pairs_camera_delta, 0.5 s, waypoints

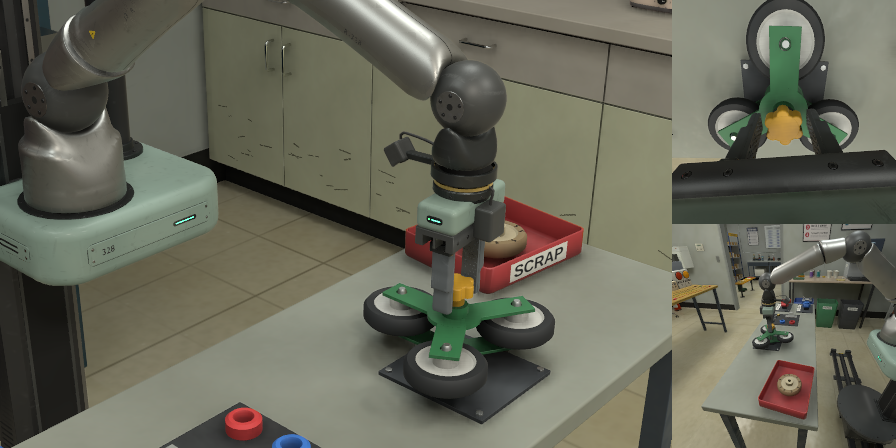R 134 74 1188, -1 91 42, 59 -33 73, 50. Camera 662, 0 -91 -42

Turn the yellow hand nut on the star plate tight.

position x=+0 y=+0 z=+0 rotation rx=+0.0 ry=+0.5 rz=+0.2 grip=-50
